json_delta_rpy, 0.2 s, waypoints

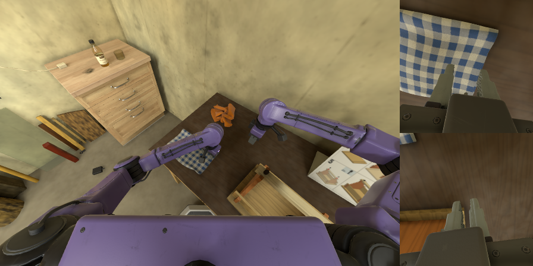R 458 -257 151, 0 0 -100, 76 -65 0, 14. L 425 -40 58, 6 4 -100, -59 -80 -7, 38. Base. Head 0 56. Camera 121 0 710, 56 0 -83, 1 -100 0

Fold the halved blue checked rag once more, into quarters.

{"right": {"position": {"x": -0.5, "y": -0.7, "z": 0.0}, "rotation": {"roll": -0.2, "pitch": 0.1, "yaw": -0.1}}, "left": {"position": {"x": -3.3, "y": -14.1, "z": -10.1}, "rotation": {"roll": -0.4, "pitch": 2.0, "yaw": 5.0}}, "base": {"forward": 0.1, "left": 0.0, "turn_left": 0.0}}
